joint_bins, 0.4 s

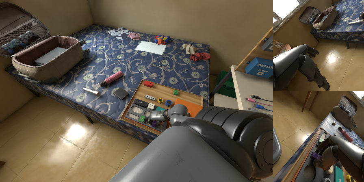R joints -52 56 -9 130 38 -26 -8, 267 -322 39, 0 0 -100, 88 48 0, 20, tips 16 27 123, 25 64 125, 6 65 125, -13 42 57. L joints -19 51 33 136 59 -85 14, 419 439 334, 0 0 -100, -100 0 0, 96, tips 17 13 122, 29 -106 123, 6 -107 125, -18 -107 121. Torso joints 473. Base. Head -38 50. Camera 111 -47 723, 51 -40 -76, -62 -79 0

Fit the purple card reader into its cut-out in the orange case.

125 129 131 132 128 127 129 124 128 116 128 129 141 128 128 139 128 128 128 132 128 128 128 128 128 128 128 255 128 128 128 128 128 128 128 128 128 128 128 128 128 128 128 128 128 128
